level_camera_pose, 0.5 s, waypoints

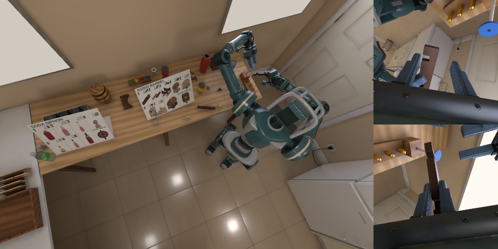R 651 1074 727, -8 63 77, -47 -71 53, 13. L 568 1086 814, 47 71 -52, 61 17 78, 54. Base. Camera 1380, 7 95 29, 100 -7 0
R663769432492563577453429553013 L642772453547571448561517578054 B500500500

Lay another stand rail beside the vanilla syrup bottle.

R663769432491563577453429553000 L642772453547571448560517578054 B489505532
